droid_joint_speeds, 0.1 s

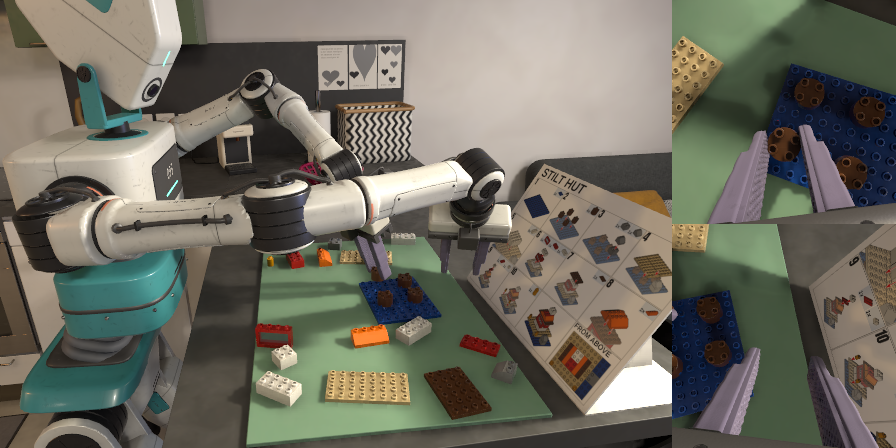R joints 97 18 -95 37 -58 74 -56, 684 -110 1010, 17 50 -85, 95 -32 0, 47. L joints 117 -6 -125 75 -75 70 -76, 548 3 957, 33 21 -92, 51 -86 -1, 30. Torso joints 355. Base. Camera 353 -867 1415, 11 92 -37, 99 -13 -2

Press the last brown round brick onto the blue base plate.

[0.01, 0.02, 0.00, 0.04, 0.00, -0.01, 0.01, 0.63, -0.06, -0.08, -0.03, 0.01, -0.02, -0.02, 0.20, 1.00, 0.000, 0.000, 0.000, 0.00]
